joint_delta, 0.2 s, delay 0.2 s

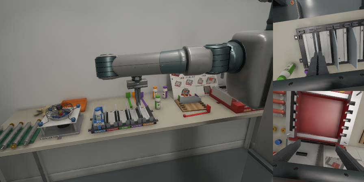R joints 96 49 -103 103 -88 81 -127, 603 -299 169, 0 0 -100, 0 100 0, 128. L joints 86 82 -99 117 -97 78 -144, 451 494 109, -1 0 -100, 0 100 0, 3. Torso joints 790. Base. Camera -518 654 601, 91 -14 -38, -18 -98 -6

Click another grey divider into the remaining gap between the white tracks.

R500500500501500500500500 L476496491492479470497497 B500500500
